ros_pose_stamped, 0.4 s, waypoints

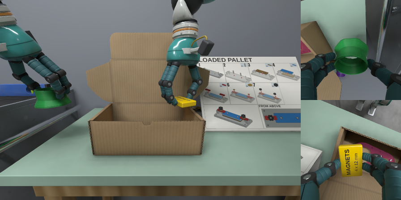R 512 -84 996, -2 0 -100, -39 92 0, 39, tips 0 -27 145, 12 28 146, -12 28 146. L 505 266 1017, 42 -11 -90, 24 97 -1, 61, tips 0 40 145, 12 -39 146, -12 -37 147. Base. Head 0 14. Camera 201 0 1070, 97 0 -25, 0 -100 0
right_pose: {position: {x: 0.5116, y: -0.0836, z: 0.9958}, orientation: {x: 0.200, y: -0.980, z: -0.001, w: 0.008}}
right_gripper: {position: 0.0386}
right_thumb: {thumb_x: 0.0000, thumb_y: -0.0274, thumb_z: 0.1446}
right_index: {index_x: 0.0115, index_y: 0.0283, index_z: 0.1462}
right_middle: {middle_x: -0.0115, middle_y: 0.0282, middle_z: 0.1464}
left_pose: {position: {x: 0.5049, y: 0.2655, z: 1.0174}, orientation: {x: 0.116, y: 0.968, z: -0.030, w: 0.218}}
left_gripper: {position: 0.0610}
left_thumb: {thumb_x: 0.0000, thumb_y: 0.0401, thumb_z: 0.1452}
left_index: {index_x: 0.0115, index_y: -0.0388, index_z: 0.1464}
left_middle: {middle_x: -0.0115, middle_y: -0.0373, middle_z: 0.1467}
base: {forward: 0.0000, left: 0.0000, turn_left: 0.000}
head: {pan: 0.001, tilt: 0.251}

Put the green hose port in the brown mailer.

right_pose: {position: {x: 0.5266, y: 0.0622, z: 0.9953}, orientation: {x: 0.002, y: -1.000, z: -0.001, w: 0.006}}
right_gripper: {position: 0.0241}
right_thumb: {thumb_x: 0.0000, thumb_y: 0.0010, thumb_z: 0.1325}
right_index: {index_x: 0.0115, index_y: 0.0043, index_z: 0.1383}
right_middle: {middle_x: -0.0115, middle_y: 0.0043, middle_z: 0.1385}
left_pose: {position: {x: 0.5049, y: 0.2655, z: 1.0172}, orientation: {x: 0.116, y: 0.968, z: -0.031, w: 0.218}}
left_gripper: {position: 0.0464}
left_thumb: {thumb_x: 0.0000, thumb_y: 0.0088, thumb_z: 0.1365}
left_index: {index_x: 0.0115, index_y: -0.0128, index_z: 0.1413}
left_middle: {middle_x: -0.0115, middle_y: -0.0113, middle_z: 0.1408}
base: {forward: 0.0000, left: -0.0001, turn_left: 0.000}
head: {pan: 0.004, tilt: 0.251}
